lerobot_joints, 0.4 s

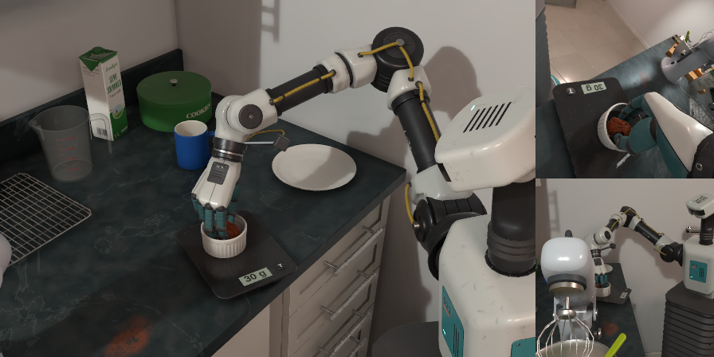R joints 7 121 113 144 -52 -51, 426 -358 59, -4 -6 -100, 50 86 -7, 23, tips 15 26 124, 24 65 125, 7 65 125, -10 41 65, -21 39 58. Torso joints 210. Camera 442 571 817, -9 -82 -57, -99 10 1
{"j1.pos": 6.8, "j2.pos": 120.8, "j3.pos": 113.3, "j4.pos": 143.7, "j5.pos": -52.1, "j6.pos": -51.3, "grip.pos": 24, "thumb_x.pos": 15.3, "thumb_y.pos": 26.5, "thumb_z.pos": 124.2, "index_x.pos": 23.8, "index_y.pos": 65.0, "index_z.pos": 125.3, "middle_x.pos": 6.7, "middle_y.pos": 64.5, "middle_z.pos": 125.2, "ring_x.pos": -9.7, "ring_y.pos": 40.8, "ring_z.pos": 64.8, "little_x.pos": -21.4, "little_y.pos": 39.3, "little_z.pos": 58.4, "t1.pos": 210.2}

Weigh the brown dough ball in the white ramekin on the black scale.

{"j1.pos": 7.4, "j2.pos": 127.7, "j3.pos": 111.1, "j4.pos": 150.7, "j5.pos": -53.6, "j6.pos": -55.9, "grip.pos": 39, "thumb_x.pos": 15.3, "thumb_y.pos": 20.4, "thumb_z.pos": 124.2, "index_x.pos": 23.8, "index_y.pos": 73.3, "index_z.pos": 125.4, "middle_x.pos": 6.7, "middle_y.pos": 73.3, "middle_z.pos": 125.2, "ring_x.pos": -9.7, "ring_y.pos": 39.8, "ring_z.pos": 65.8, "little_x.pos": -21.4, "little_y.pos": 39.3, "little_z.pos": 59.4, "t1.pos": 210.3}
